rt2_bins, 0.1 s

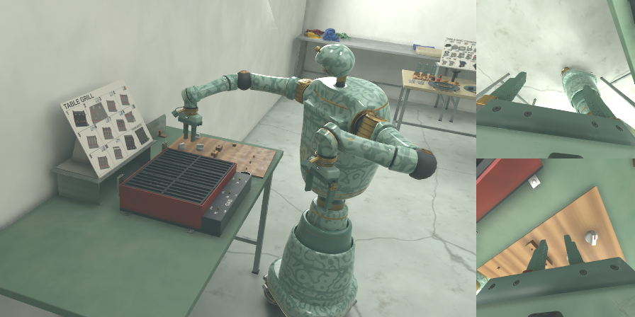R 572 -407 120, 0 2 -100, 51 -86 -1, 34. L 385 400 234, 1 0 -100, 1 -100 0, 110. Base. Camera 1174 1433 925, -39 -82 -42, -92 38 10

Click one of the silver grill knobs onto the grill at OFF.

0 129 111 124 128 128 124 177 128 128 128 128 128 128 0 128 128 128
